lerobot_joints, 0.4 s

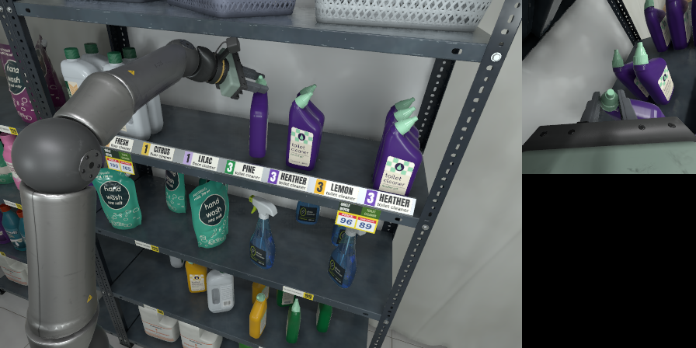R joints 45 8 51 83 -66 48 103, 638 -133 987, 73 -57 -37, -67 -51 -54, 29. Torso joints 555. Base. Camera -143 -398 1240, 80 26 -54, 33 -94 3
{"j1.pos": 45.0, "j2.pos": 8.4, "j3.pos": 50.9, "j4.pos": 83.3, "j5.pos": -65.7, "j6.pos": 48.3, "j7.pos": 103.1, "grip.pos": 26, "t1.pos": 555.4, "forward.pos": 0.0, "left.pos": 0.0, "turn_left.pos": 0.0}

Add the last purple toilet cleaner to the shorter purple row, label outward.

{"j1.pos": 60.1, "j2.pos": 5.1, "j3.pos": 54.7, "j4.pos": 83.3, "j5.pos": -33.9, "j6.pos": 30.6, "j7.pos": 67.9, "grip.pos": 0, "t1.pos": 555.5, "forward.pos": 0.0, "left.pos": 0.1, "turn_left.pos": 0.0}
